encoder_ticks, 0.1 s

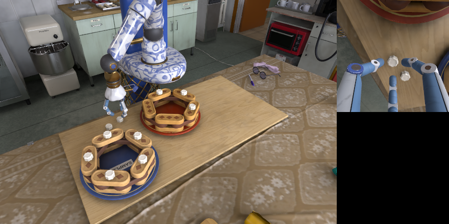R joints 25 43 -40 111 41 42 -40, 302 -358 63, 0 0 -100, 64 -77 0, 45, tips 0 -31 147, 26 15 147, -26 15 147. Torso joints 512. Base. Camera 1100 -638 706, -64 45 -62, 58 81 -1
2327,2536,1593,3313,2519,2520,1596,45,0,-31,147,26,15,147,-26,15,147,512,0,0,2048

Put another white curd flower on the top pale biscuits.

2329,2538,1597,3316,2523,2514,1594,45,0,-31,147,26,15,147,-26,15,147,512,0,0,2048
